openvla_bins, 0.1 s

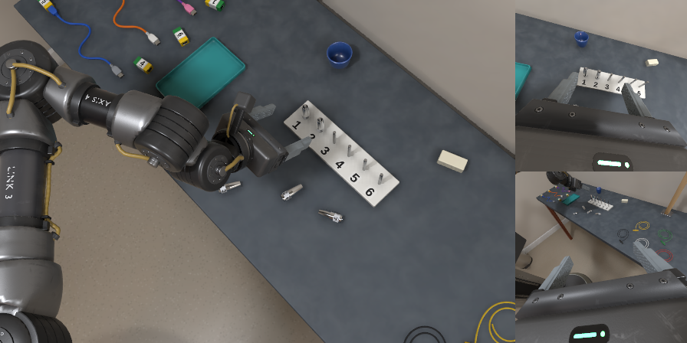R 124 516 562, 6 -64 77, 99 -9 -14, 110. L 49 -78 971, 65 -31 70, 67 66 -33, 80. Camera 1038, -12 -34 -93

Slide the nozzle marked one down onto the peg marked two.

done
